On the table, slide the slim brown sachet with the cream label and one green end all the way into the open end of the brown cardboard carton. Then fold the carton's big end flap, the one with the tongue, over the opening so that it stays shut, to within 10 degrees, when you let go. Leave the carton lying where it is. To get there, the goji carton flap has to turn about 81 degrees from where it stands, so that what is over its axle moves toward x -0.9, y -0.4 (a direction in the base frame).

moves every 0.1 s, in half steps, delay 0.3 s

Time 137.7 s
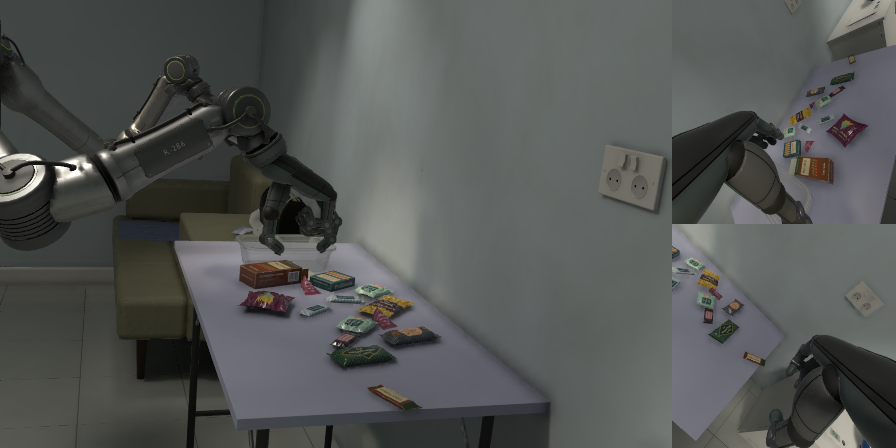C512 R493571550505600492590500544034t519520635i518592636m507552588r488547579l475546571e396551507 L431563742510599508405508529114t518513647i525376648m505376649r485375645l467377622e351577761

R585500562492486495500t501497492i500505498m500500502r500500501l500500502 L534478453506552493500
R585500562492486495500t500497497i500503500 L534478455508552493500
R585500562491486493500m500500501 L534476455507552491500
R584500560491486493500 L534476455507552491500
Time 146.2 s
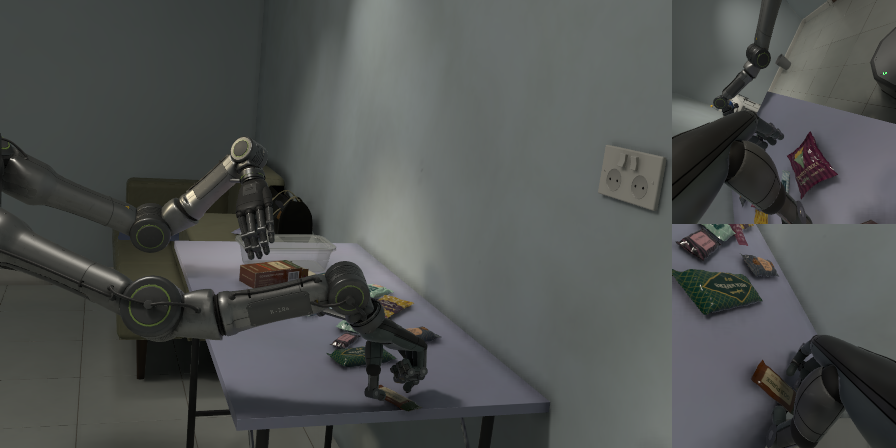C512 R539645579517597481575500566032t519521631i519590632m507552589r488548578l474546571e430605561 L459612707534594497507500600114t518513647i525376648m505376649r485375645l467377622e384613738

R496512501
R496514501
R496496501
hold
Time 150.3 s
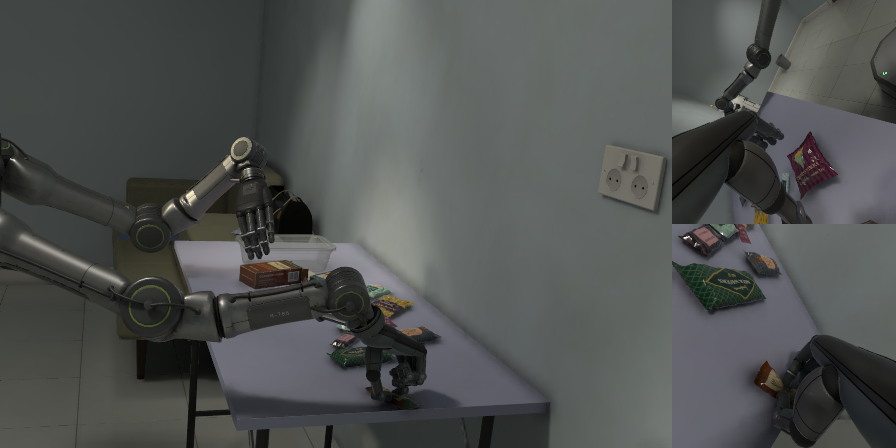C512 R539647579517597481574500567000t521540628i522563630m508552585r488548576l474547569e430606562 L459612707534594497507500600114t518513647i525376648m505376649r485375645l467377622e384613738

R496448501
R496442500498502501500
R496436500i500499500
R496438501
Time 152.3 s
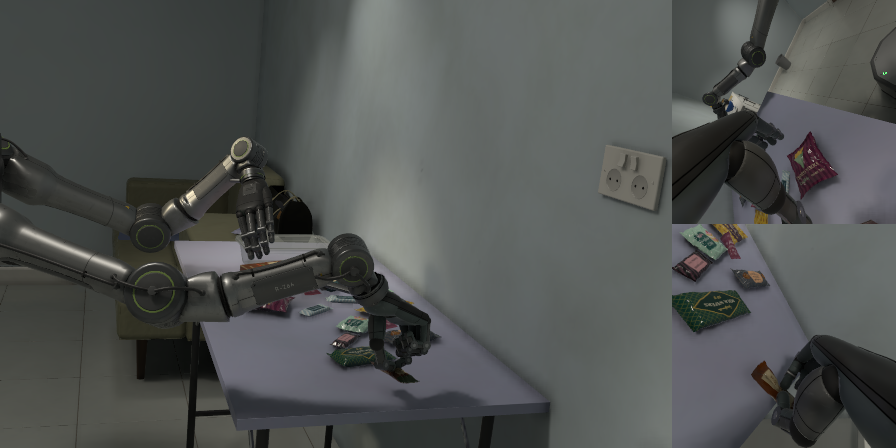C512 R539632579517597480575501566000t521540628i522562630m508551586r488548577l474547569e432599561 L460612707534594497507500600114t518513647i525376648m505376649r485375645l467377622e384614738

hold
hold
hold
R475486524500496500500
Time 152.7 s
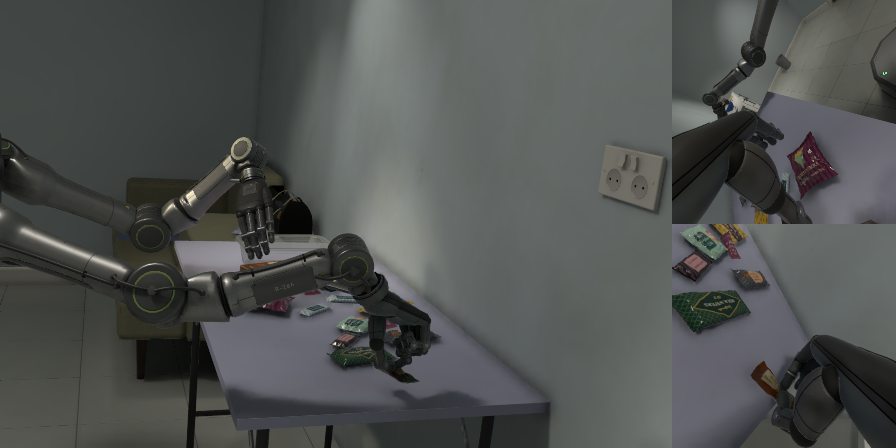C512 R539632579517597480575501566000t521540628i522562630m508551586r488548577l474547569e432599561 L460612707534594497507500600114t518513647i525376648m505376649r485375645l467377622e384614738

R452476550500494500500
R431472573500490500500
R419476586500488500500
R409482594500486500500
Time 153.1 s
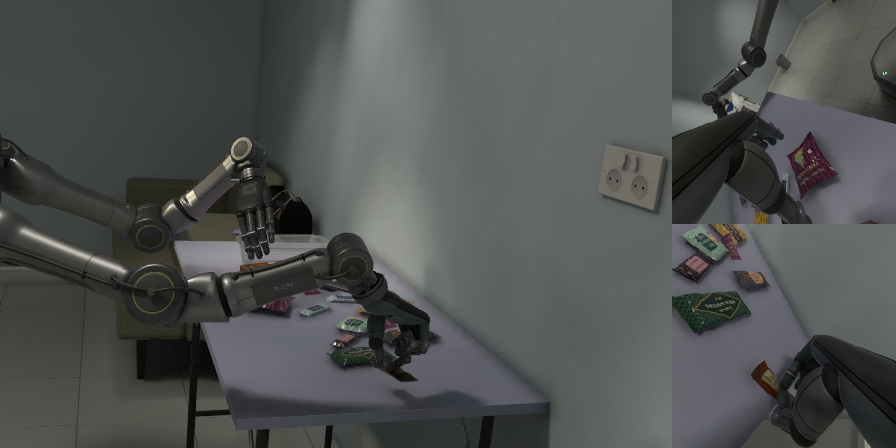C512 R537631581517597481574500567000t521540628i522562630m508551586r488548577l474547569e431601561 L460612707534594497507500600114t518513647i525376648m505376649r485375645l467377622e384614738

R403488600501486502500
R401494606501486502500
R398496609501486502500
R398498609501486502500
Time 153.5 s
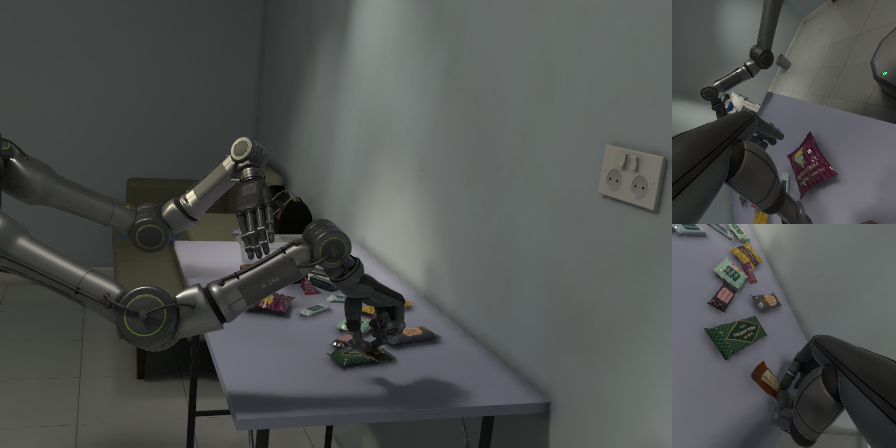C512 R525628594520596482569500572000t521540628i522562630m508551586r488548577l474547569e427612561 L459612707534594497507500600114t518513647i525376648m505376649r485375645l467377622e384613738

R396498609501484502500
R396498609500484504500
R398498609499484503500
R398498609499486503500
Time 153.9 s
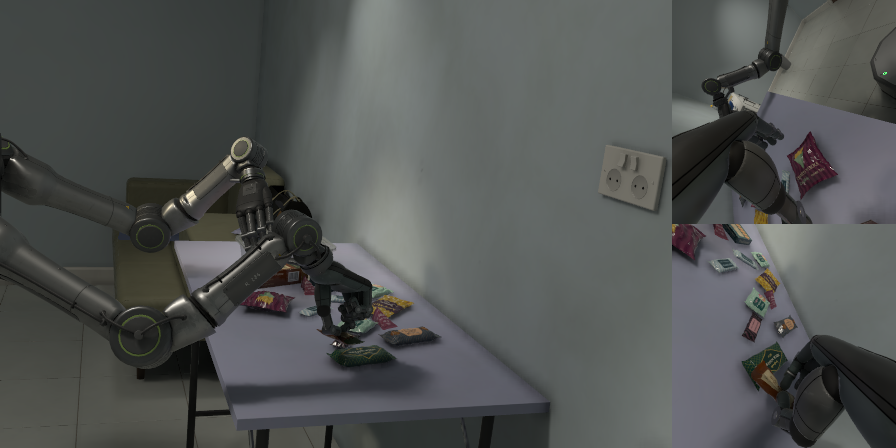C512 R510628611521596483564499577000t521540628i522562630m508551586r488548577l474547569e423622566 L459612707534594497507500600114t518513647i525376648m505376649r485375645l467377622e384613738

R398498609501486502500
R398498609501486502500
R400500608501484502500
R404508602499486503500
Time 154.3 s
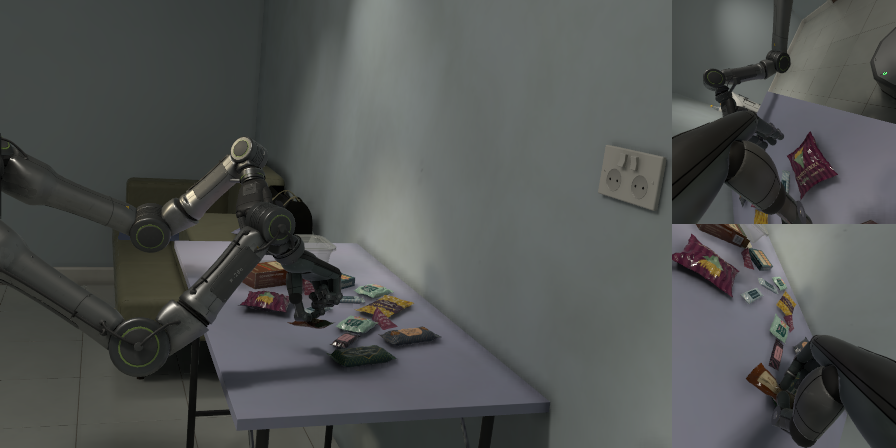C512 R495628627522596485557500582000t521540628i522562630m508551586r488548577l474547569e420630576 L459612707534594497507500600114t518513647i525376648m505376649r485375645l467377622e384613737

R413518592499486503500t500501500
R426534577499490503500t500503500i500505500m499500502r500500502l500500502
R441546560501492502500
R461538538i499505500
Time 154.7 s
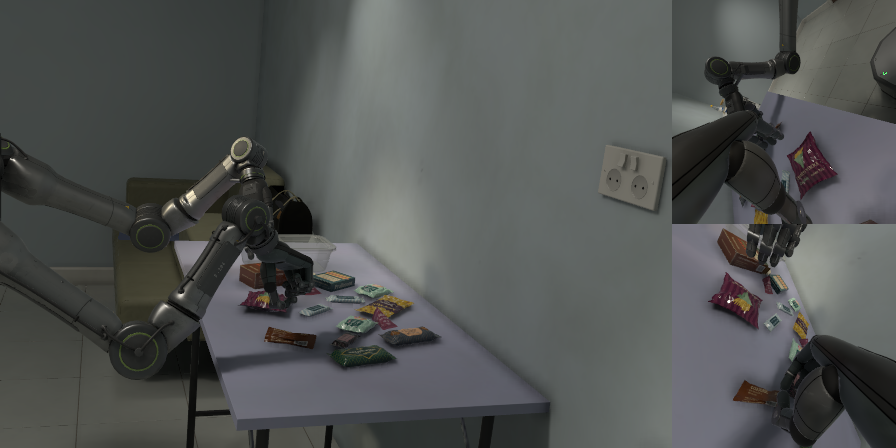C512 R480629643523596486551500586000t521541628i523561630m508551586r488548577l474547569e415637590 L459612707534594497507500600114t518513647i525376648m505376649r485375645l467377622e384613737

Ri499504500l501499500
R490508508500498500500i499502500
hold
hold
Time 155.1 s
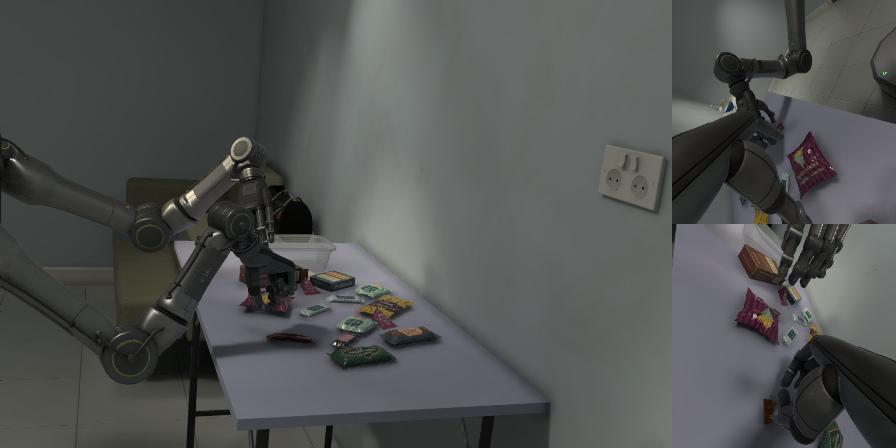C512 R473635650523597487548500588000t521544628i522567629m507551588r488548578l474547571e408643598 L459612707534594497507500600114t518513647i525376648m505376649r485375645l467377622e384613737

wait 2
Li498500500m500511500r500504501
Ri501501500 Li496500500m500541491r500527498l501515506
Li494500500m501565464r501568476l505551504
Lm502557446r503570446l509574476
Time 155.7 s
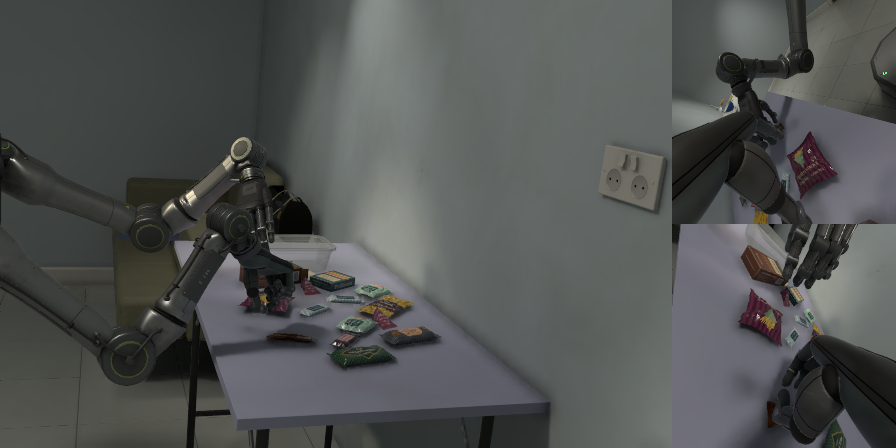C512 R473635651523597487548501588000t521544628i522568629m507551588r488548578l475546571e408643599 L459612707534594497507500600114t518513647i525376648m505376649r485375645l467377622e384613738

Ri499500500 Li497500500m502530455r503545439l507558447
Lm501508478r502512458l504526448
Lm501502492l500501474
Lm500501494r500499496l501499494
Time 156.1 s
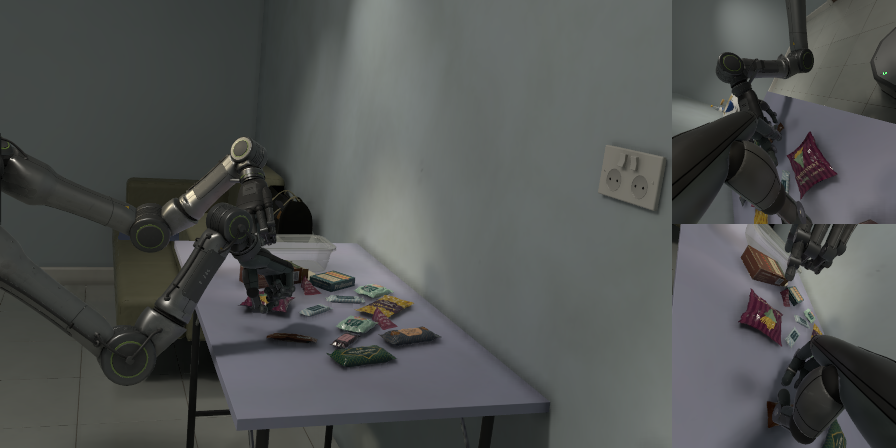C512 R473635651523597487548501588000t521544628i523568629m507551588r488548578l475546571e408643599 L459612707534594497507500600084t518513647i519377648m506445605r487449607l473444615e384613738

R502490489499502498500t500497500i500503500 Lt500498500i500506501r500500498l501499496
R514470456500506496500t500493500i499506500 Lt500495501i500510501
R528448421502510495500t500490501i499509500 Lt500492501i500512501
R537434394504512492500t499489501i498510500 Lt500490501i500511500
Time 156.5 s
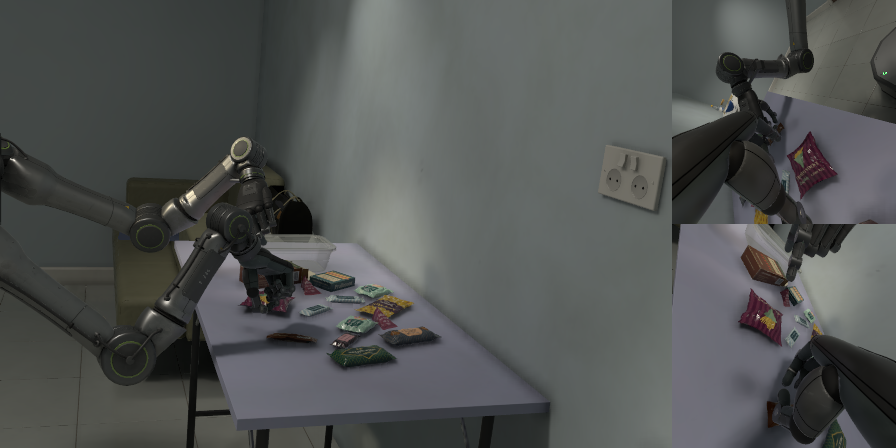C512 R473635651523597487548501588000t521544628i522568629m507551588r488548578l475546571e408643599 L459612707535594497507500600083t518513647i518376648m507448590r488452580l475454575e384613738

R541426382505514492500t499489501i498511500 L501500487t500489500i500510500
R542424378505514492500t499489500i499511500 L517506455501494502500t500489500i500510499
R542422378505514492500t498489504i498511504 L533514422500490504500t500489500i500510493
R543424375504514492500i498507505 L544518396500488504500t500491498i500511487
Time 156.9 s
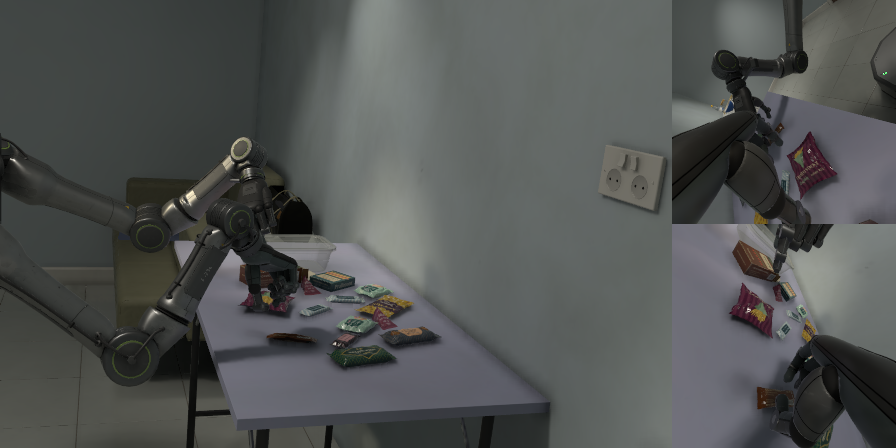C512 R476630642524596487551499586012t521534628i521577629m507551588r488548578l475546571e412640590 L459612707534594497507500600068t518505648i518390649m507448589r488452578l475454572e384613738

R544424377504514492500i499504504 L550520383500486504500t500490492i500505491
R542424378504514492500t499499501 L551520379501486504500t500489485i500504492
R542422379503514490500 L551520379501486504500t501488491i500503500m500500499l500500499
R540422378503514490500 L551520379501486504500t500501502i500501499m500499500
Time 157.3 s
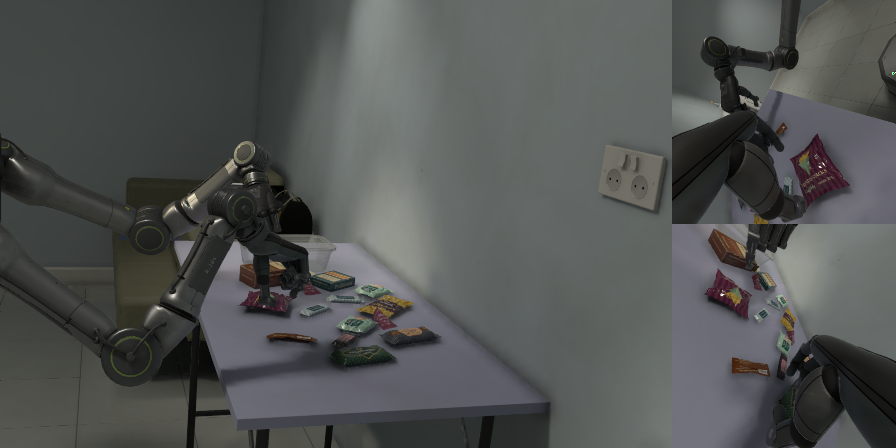C512 R483618624528595488557494582032t519521632i518591633m507551588r488548578l475546571e419631570 L463614698533594498503501600046t518491648i519405642m507448589r488452578l475454572e387613730

R541420380505514490500 L551520379500486504500t499501498i500501496
R541422380505514490500 L551522380500486504500t499497497i500503499
R538428390504514492500 L551522380499486503500t500485494i501513498m500500497r500499497l501499497
R526448422 L548524384499486503500t500501497i500500498m500501500r500500501l501500500
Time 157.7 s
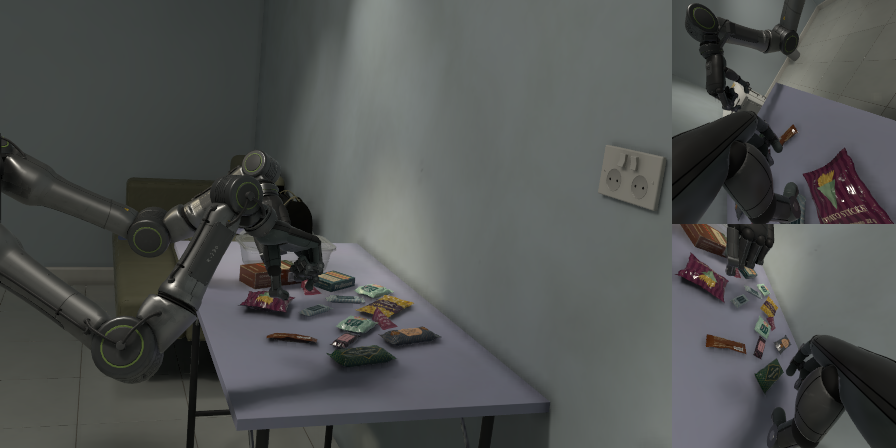C512 R491606602531594487563490577033t518520633i518592634m507551588r488548578l475546571e421617546 L473618678529596501495500600035t519481640i519409637m507448588r488452578l474454571e391609712

R514470456500506496500 L547530391501488502500t500501500i500500499m500501500r500500501
L541538404500490500500t500497499i500503498m500500498r500500499l500500499
R499494496 L535548416t500502497i499497500m500500501r500500501l500500501
L528554432t500504498i499495500m500500501r500500501
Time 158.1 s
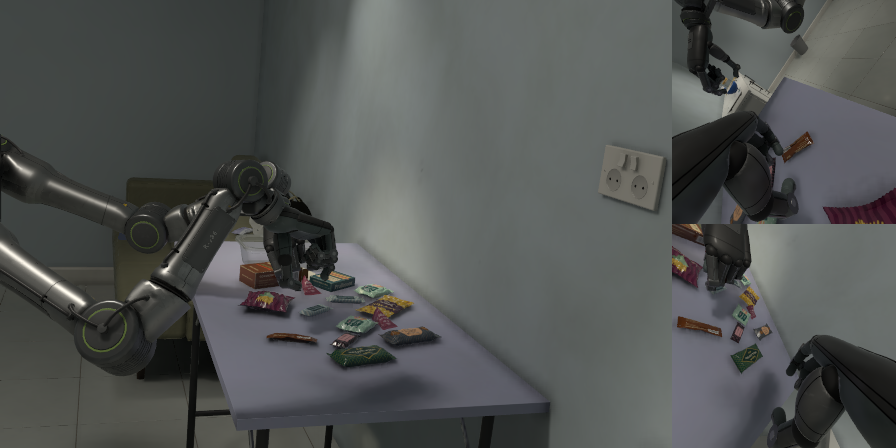C512 R497597588534593487567486573033t518520633i518592634m507551588r488548578l475546571e420609536 L480621662526596503489500599022t518472634i519417634m507448587r488452577l475453569e393604702

L520558445t500506498i499493500
R496496501500500500500 L514560463
L506556476
L502540489
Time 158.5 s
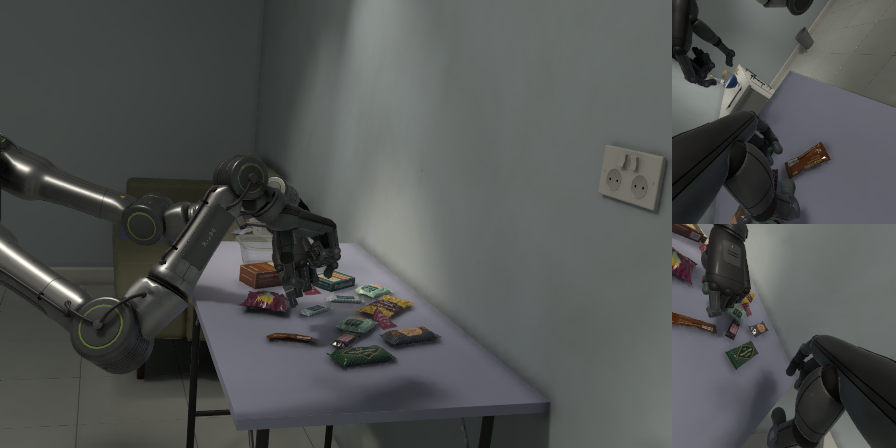C512 R498595586535593487568485572033t518520633i518592634m507551588r488548578l475546571e420607534 L487629647525597505484499599031t518478632i519410633m507448588r488452579l475454571e395595691

hold
R498498501
hold
hold
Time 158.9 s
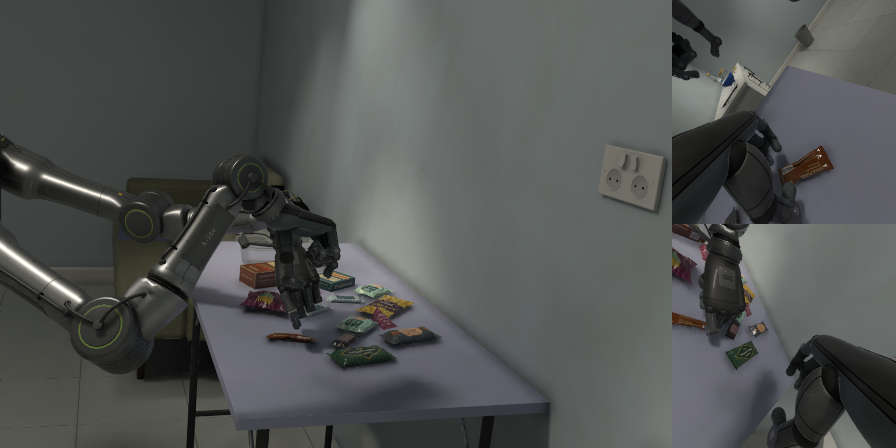C512 R497595586535593487568485572033t518520633i518592634m507551588r488548578l475546571e420607534 L489638643525597504484500599032t518479632i518409633m507448588r488452579l475454571e394595688

hold
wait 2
L492496501
R499498503
L492496501
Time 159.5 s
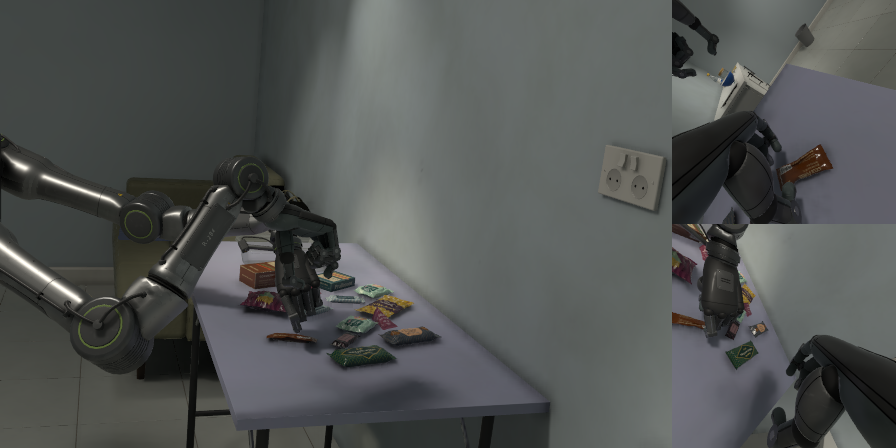C512 R498595585535593487568485572033t518520633i518592634m507551588r488548578l475546571e420607534 L489638643526597504484500599032t518479632i518409633m507448588r488452579l475454571e394595688

hold
hold
hold
hold
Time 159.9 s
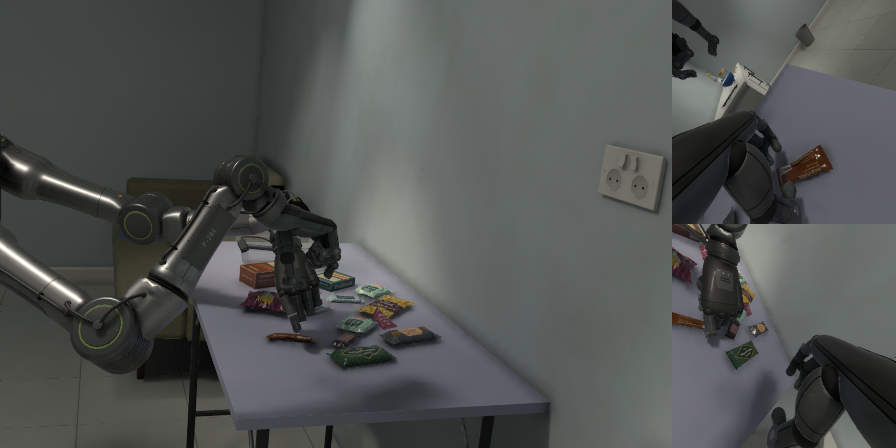C512 R498595586535593487568485572033t518520633i518592634m507551588r488548578l475546571e420608534 L489638643526597504484500599032t518479632i518409633m507448588r488452579l475454571e394596688

L494502502
L494506502498500501500
L494512502498502501500
L496512501
L497512503
L496512501497502499500
L494512502
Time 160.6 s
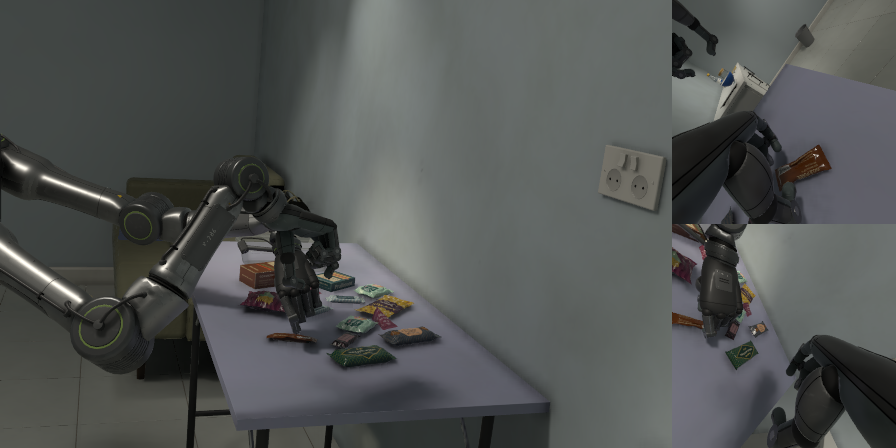C512 R498595586535593487568485572033t518520633i518592634m507551588r488548578l475546571e420608534 L488640643525597504485500599032t518479632i518409633m507448588r488452579l475454571e394595688

L494512502
L494512502
L494514502
L494514502
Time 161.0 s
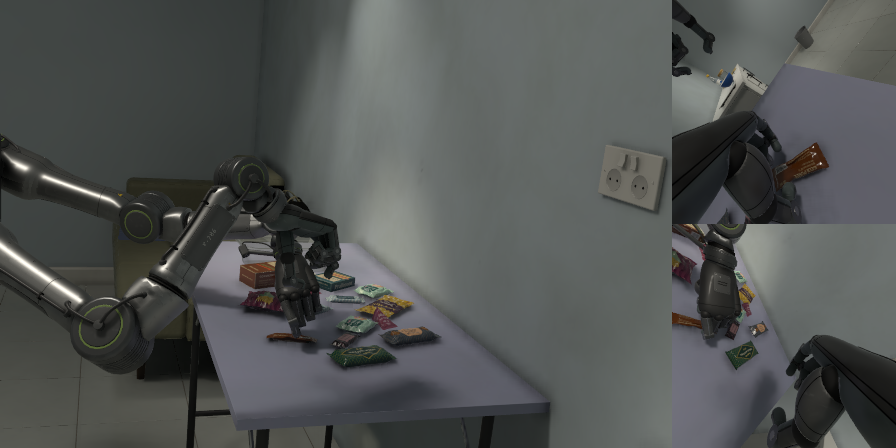C512 R498595586535593487568485572033t518520633i518592634m507551588r488548578l475546571e420608534 L489642642526597503486501599032t518479632i518409633m507448588r488452579l475454571e394595688

L493512503
L493512503
L492512501
L494512500
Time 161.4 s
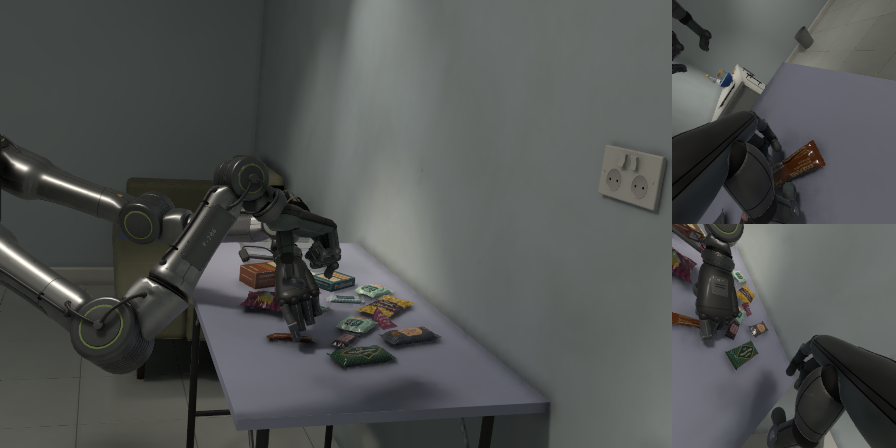C512 R498595586535593487568485572033t518520633i518592634m507551588r488548578l475546571e420608534 L489644643526597502486501599032t518479632i518409633m507448588r488452579l475454571e394595688

L494512500
L494496502
L493496503
hold
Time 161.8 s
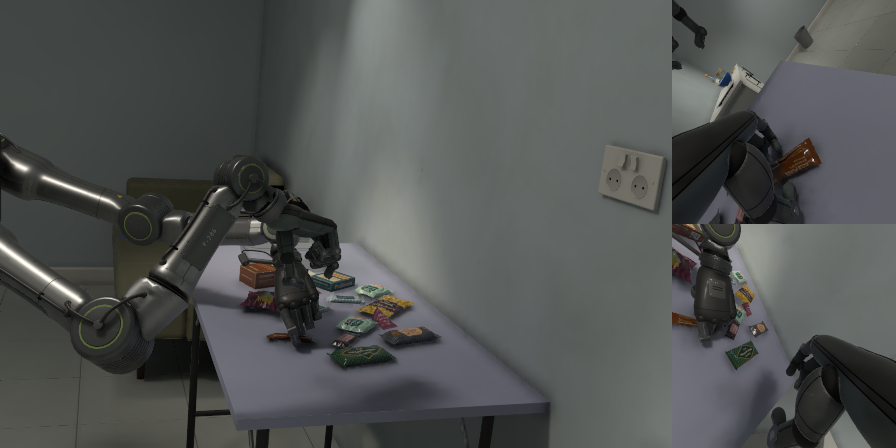C512 R498595586535593487568485572033t518520633i518592634m507551588r488548578l475546571e420608534 L489646643526597502486501599032t518479631i519409633m507448588r488452579l475454571e394596688

Lt501500500
hold
hold
Lt500500499i500501499
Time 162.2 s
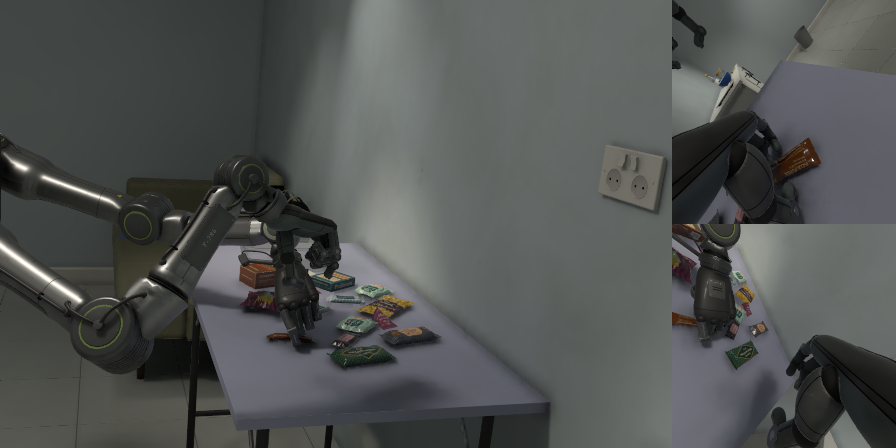C512 R498596586535593487568485572033t518520633i518592634m507551588r488548578l475546571e420608534 L489646643526597502486501599032t518479631i519409632m507448588r488452579l475454571e394596688

Lt501496497i501504497
Lt501493497i501507497
L494496500t501490498i501509498
Lt501491499i501510499
Li501511500
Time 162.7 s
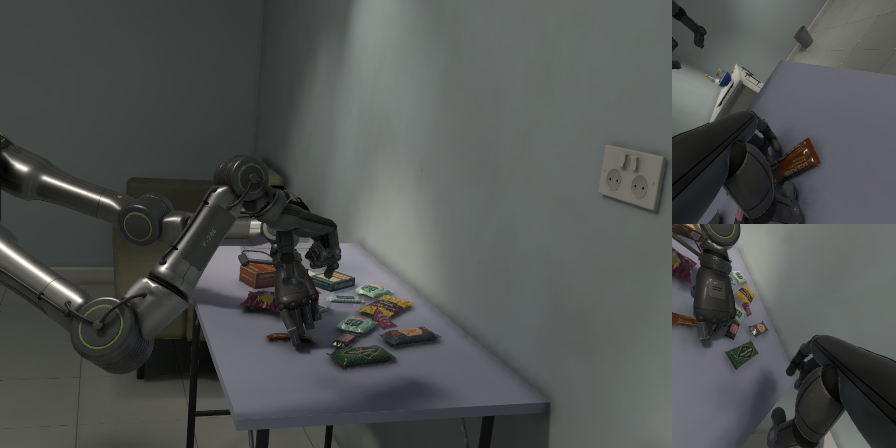C512 R498595586535593487568485572033t518520633i518592634m507551588r488548578l475546571e420608534 L489646643526597502486501599027t520476629i519413630m507448588r488452579l475454571e394596688

Lt500495500i501511500
Lt500494500i501510500
Lt500493500i500505500
L493498503t500492500i500504500
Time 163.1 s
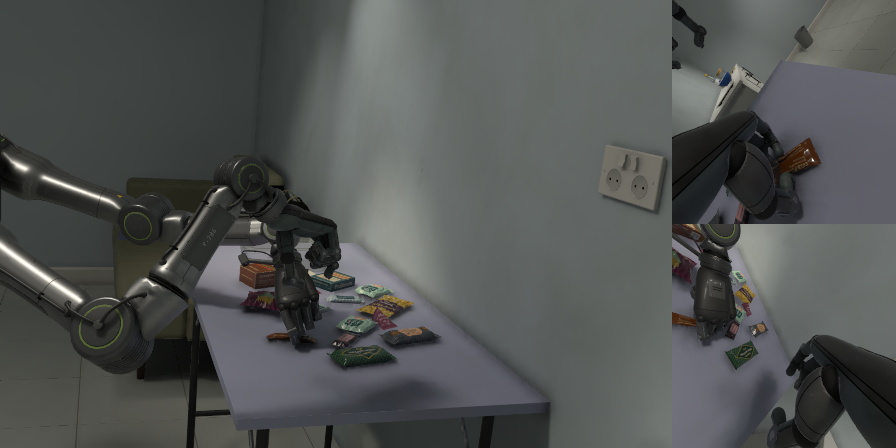C512 R498595586535593487568485572033t518520633i518592634m507551588r488548578l475546571e420608534 L489646643526597502486501599012t520467628i521425630m507449588r488452579l475454571e394596688

L493500503t500497500i500501500
Lt501502498i501505498m500500499r500500499l500500499
Lt501500498i502507497m500500496r500500496l501500497
hold
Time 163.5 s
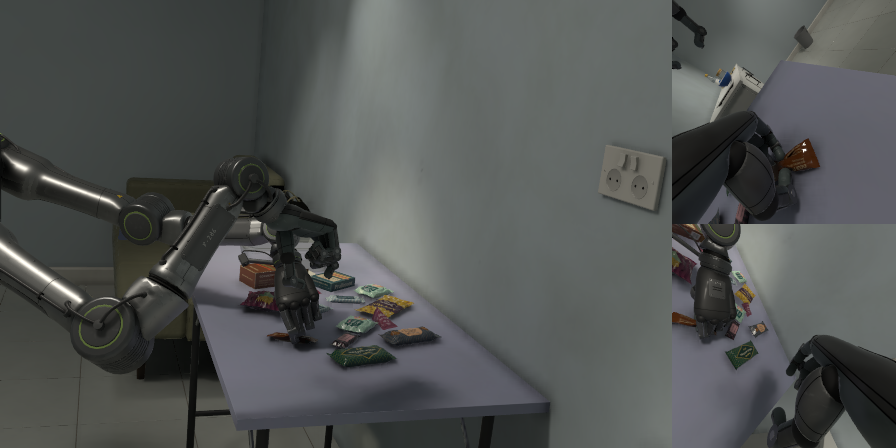C512 R498595586535593487568485572033t518520633i518592634m507551588r488548578l475546571e420608534 L489646643526597502486501599003t520460629i521430631m507449588r488452579l475454571e394596688

Li500505499m500500496r500500496l501499497
Lt500497499i500504499m500500496r500500497l501499497
L494498500i500504499m500500496r500500497
Lt500497499i501504499m500500496r500499497l500500497
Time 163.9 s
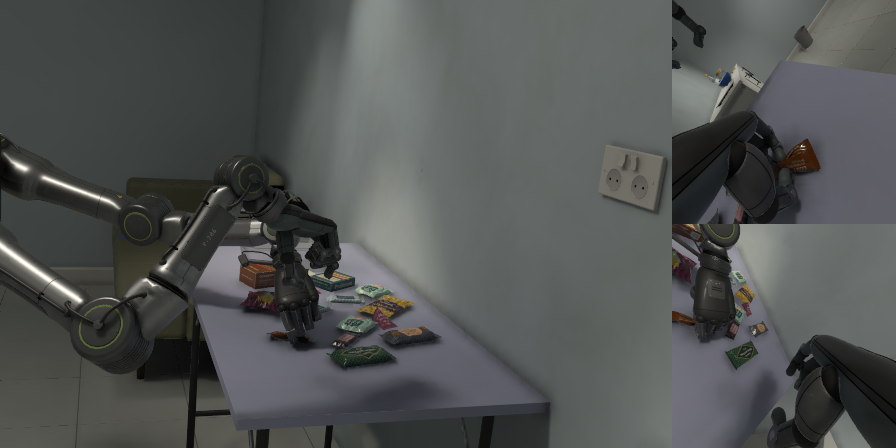C512 R498595586535593487568485572033t518520633i518592634m507551588r488548578l475546571e420608534 L489647643526597502486501599002t521461627i523434629m507449584r488452575l475453568e394596688

Lt500496499m500500497r500499497l500500497
Li501504499m500499497r500499497
L493500503r500499498l500499498
Li500503499r500498499
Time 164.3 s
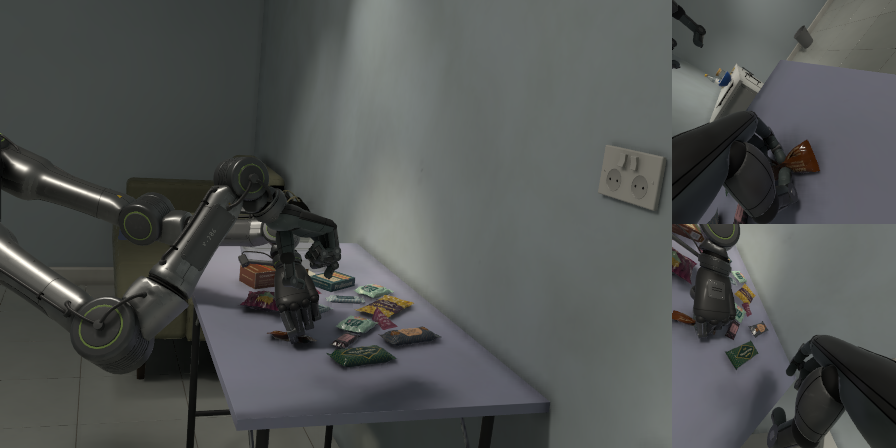C512 R498595586535593487568485572033t518520633i518592634m507551588r488548578l475546571e420608534 L489647643526597502486501599000t521460627i523437629m507448579r488452571l475453564e394596688

Lt500498500m500500501l500499500
L493498503i500502500m500500503r500500502l500500502
Li500501500m500500504r500501503l501501503
Lm500500504r500501504l501501503
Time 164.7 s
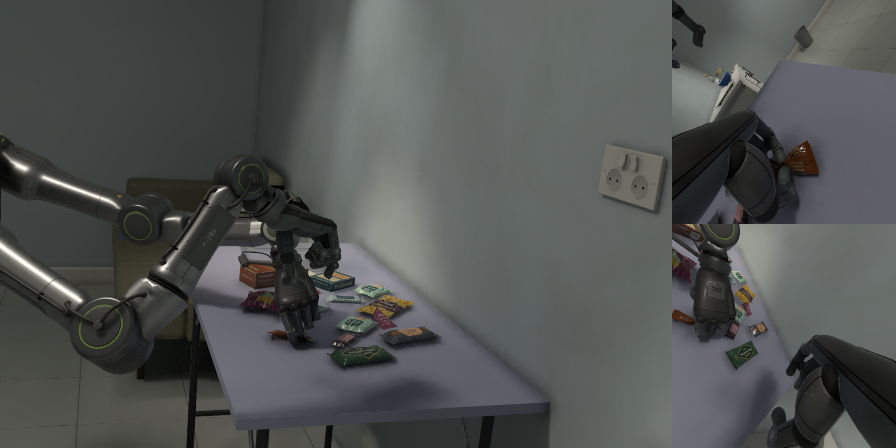C512 R498595586535593487568485572033t518520633i518592634m507551588r488548578l475546571e420608534 L489647643526597502486501599000t521459627i523438629m507448577r489450569l474452563e394596688

Lm500500504l501501503
Lt499499500m500500504r500501503
Ll500500502
L494500500m500500502r500501502
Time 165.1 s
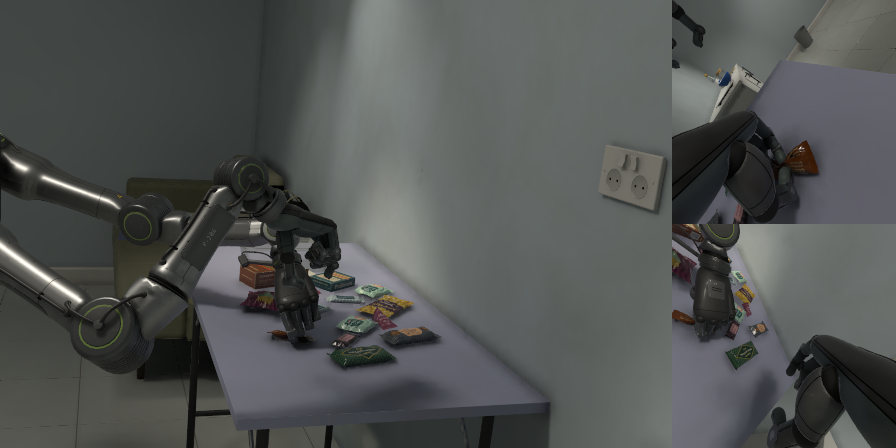C512 R498595586535593487568485572033t518520633i518592634m507551588r488548578l475546571e420608534 L489647643526597502486501599000t521460628i522437630m508448582r489451573l475453566e394596688

Lm500500502l500500501
L494498500i500502500
Lr499500501l500501501
hold
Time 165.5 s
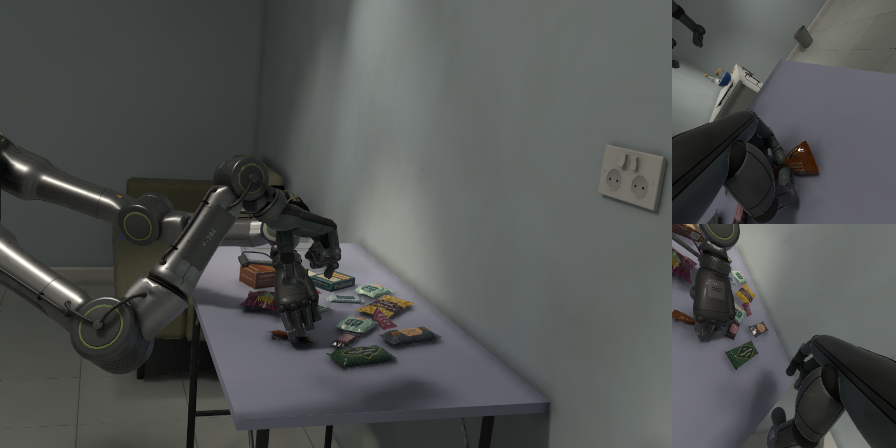C512 R498595586535593487568485572033t518520633i518592634m507551588r488548578l475546571e420608534 L489647643526597502486501599000t521460628i522437630m508448585r489452576l475453568e394596688

hold
hold
Lm500500501
hold
L493494503
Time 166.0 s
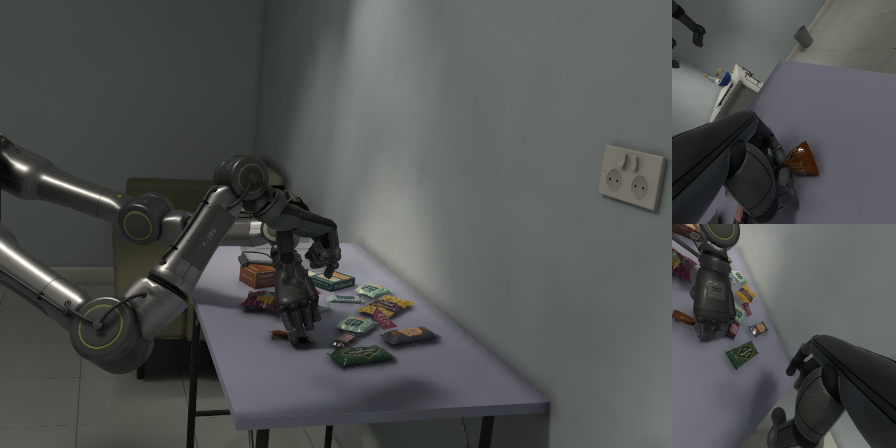C512 R498595586535593487568485572033t518520633i518592634m507551588r488548578l475546571e420608534 L489647643526597502486501599000t521460629i522437630m508448586r488452577l474454569e394596688

L493486503
L493478503
L493466505
L491456505t500498499
L490446508
L488442509
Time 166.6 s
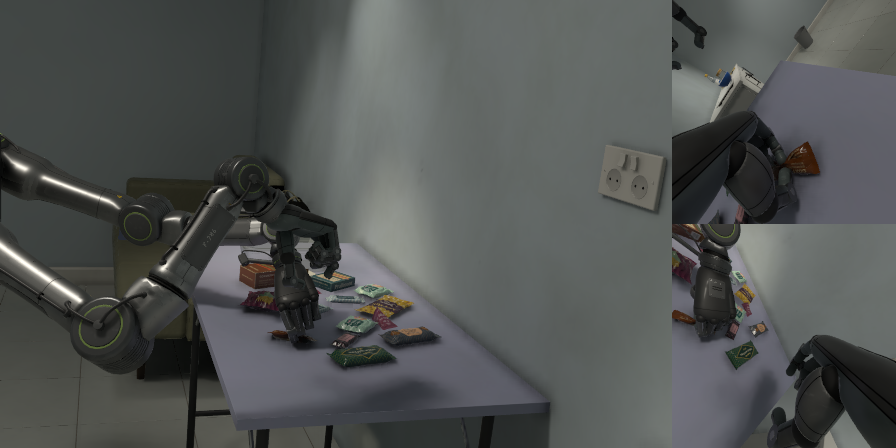C512 R498596586535593487568485572033t518520633i518592634m507551588r488548578l475546571e420608534 L489645643526597502486501599000t520460629i522437631m508449586r488452577l474454569e394596688

L486438509
L488444509
L489460506
hold
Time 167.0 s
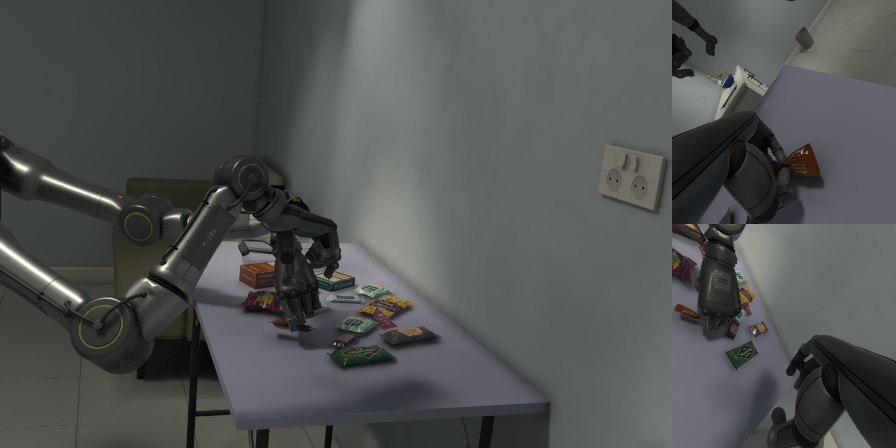C512 R498595586535593487568485572033t518520633i518592634m507551588r488548578l475546571e420608534 L488638643526597502486501599000t520460629i522437631m508449586r488452577l474454569e394597689

hold
L494494502
hold
hold
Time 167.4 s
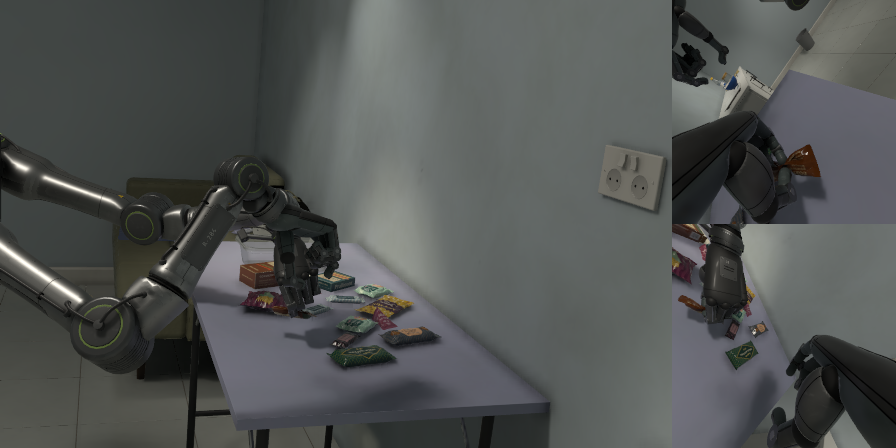C512 R498595586535593487568485572033t518520633i518592634m507551588r488548578l475546571e420608534 L487632644526597502486501599000t520460629i522437631m508449586r488452577l474454569e394596690

L498484522502496499500
L500474545504492499500
L503466570506490498500
L504466584507488497500
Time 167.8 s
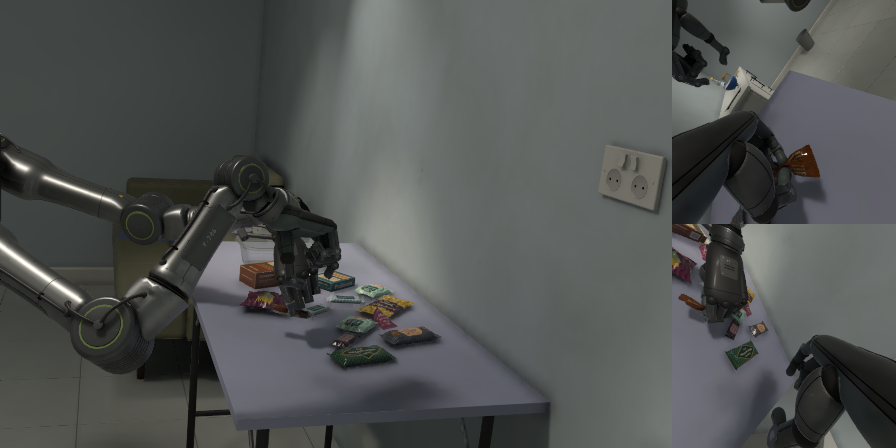C512 R498595586535593487568485572033t518520633i518592634m507551588r488548578l475546571e420608534 L487632644526597502486501599000t520460629i522437631m508449586r488452577l474454569e394596690

L507472598509484496500
L508480606509482496500
L507486615509480496500
L508490623511480496500
